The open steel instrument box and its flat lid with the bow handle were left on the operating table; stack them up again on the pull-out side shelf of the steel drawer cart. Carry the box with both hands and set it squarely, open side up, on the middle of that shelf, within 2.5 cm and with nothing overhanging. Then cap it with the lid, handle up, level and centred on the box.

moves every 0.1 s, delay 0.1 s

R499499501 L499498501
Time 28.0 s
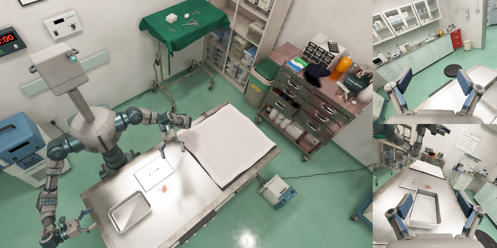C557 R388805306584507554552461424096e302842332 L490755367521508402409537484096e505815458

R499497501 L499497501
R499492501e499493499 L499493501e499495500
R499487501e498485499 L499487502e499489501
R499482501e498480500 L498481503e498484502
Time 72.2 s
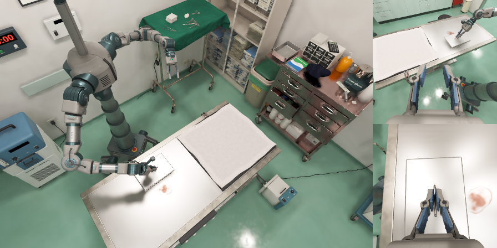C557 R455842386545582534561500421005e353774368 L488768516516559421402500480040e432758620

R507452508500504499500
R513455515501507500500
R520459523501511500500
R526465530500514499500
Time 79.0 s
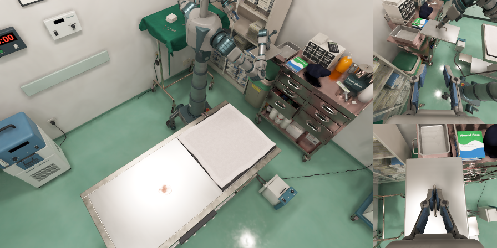C557 R683795632548582532556500417005e645783545 L620768688565559452441500419040e510757729

B547500510
B540500509
B532500507
B524500505
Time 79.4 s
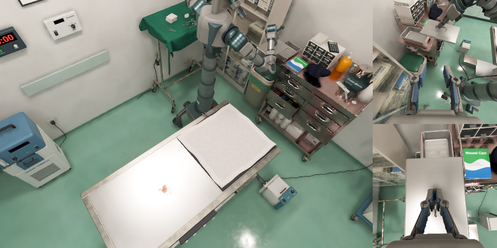C557 R699795646547582533558500419005e662783556 L634768700566559454443500418040e522757737

B516500503
B508500502
hold
hold
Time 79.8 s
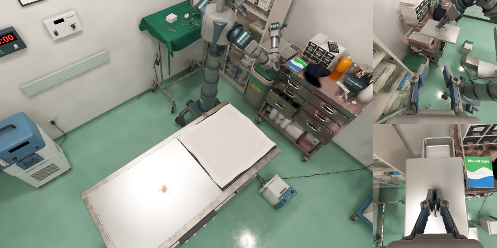C557 R704795650546582534559500419005e666783559 L638768704566559455444500417040e525757739

hold
hold
hold
hold
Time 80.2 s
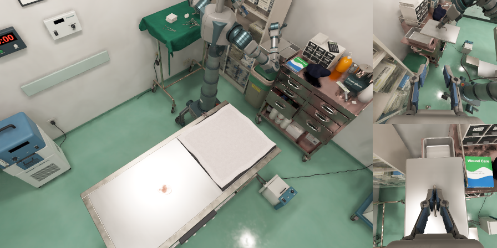C557 R704795650546582534559500419005e666783559 L637768703567559455444500417040e525758739

hold
hold
R511502505e508490503
R524507513e512485508
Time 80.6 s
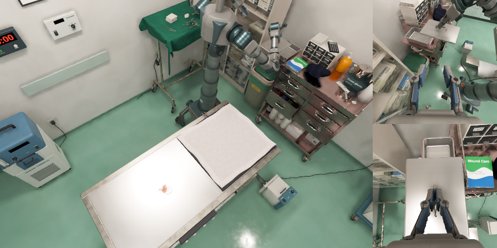C557 R704795650546582534559500419005e667782559 L637768703567559455444500417040e525758739

R535510518500499500500
R539511521
R541511522
R540511522
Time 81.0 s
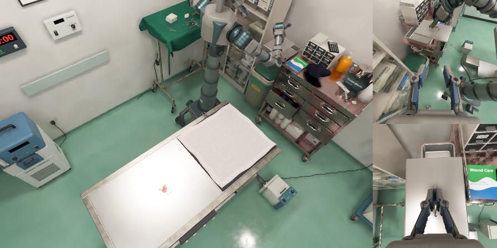C557 R720801659546582534560500420005e671777568 L638768704567559455444500417040e525758739

R539513521500499500500
R537515520
R532518516
R526521513e499484528
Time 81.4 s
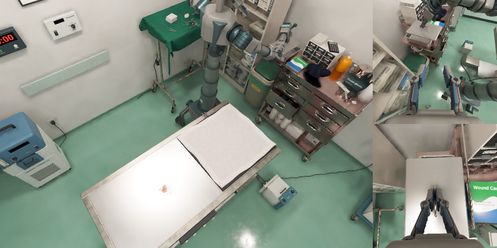C557 R737808669545583534560500420005e672770582 L638768704567559455444500417040e525758739

R518519508e498487522
R513514503e497491519
R506508500
hold
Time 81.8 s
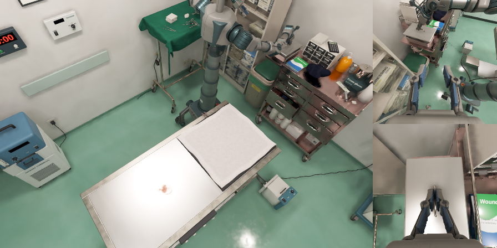C557 R744816672545583534560500420005e671767589 L638768704567559455444500417040e525757739

hold
hold
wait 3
R498497498
hold
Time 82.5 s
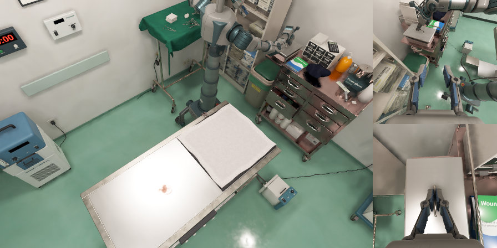C557 R744817672545582534560500420005e671767589 L638768704567559455444500417040e525757739

hold
hold
R502503499501499499500
R504509500
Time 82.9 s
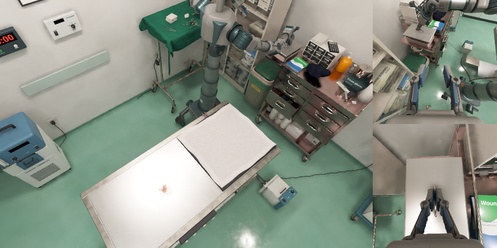C557 R745817672546582535561500421005e671767589 L638768704567559455444500417040e525757739

R502510499
R499507499
R498504498
hold
